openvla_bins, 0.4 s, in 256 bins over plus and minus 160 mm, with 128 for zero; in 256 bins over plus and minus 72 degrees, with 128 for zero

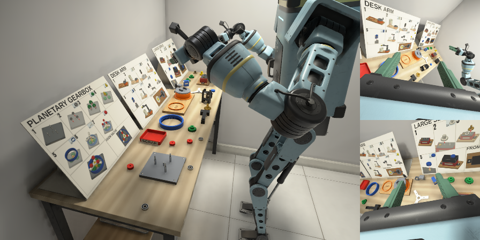R 190 -482 1449, -87 46 17, -1 -36 93, 70. L 10 -245 822, -25 -15 96, 79 -60 11, 86. Base. Camera 576, 0 -87 -49

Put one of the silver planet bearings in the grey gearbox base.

87 160 181 128 154 120 139 111 186 103 115 110 108 185 128 128 128
